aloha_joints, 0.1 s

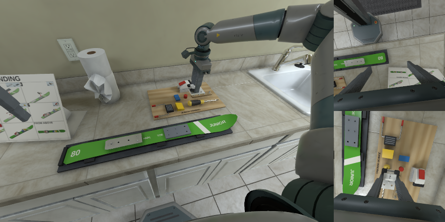R joints 118 42 -123 94 -71 76 -47, 643 -300 123, 1 0 -100, 100 1 1, 41. L joints 123 67 -92 120 -64 108 -123, 439 374 274, 0 0 -100, 0 100 0, 128. Torso joints 712. Base. Head -14 46. Camera 134 -18 524, 67 -16 -72, -23 -97 0
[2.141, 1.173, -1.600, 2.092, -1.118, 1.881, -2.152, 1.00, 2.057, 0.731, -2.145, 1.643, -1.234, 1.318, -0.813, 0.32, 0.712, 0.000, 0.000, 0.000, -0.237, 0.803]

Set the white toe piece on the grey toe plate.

[2.141, 1.173, -1.599, 2.092, -1.118, 1.882, -2.152, 1.00, 2.092, 0.733, -2.158, 1.866, -1.258, 1.260, -0.609, 0.24, 0.712, 0.000, 0.000, 0.000, -0.236, 0.800]
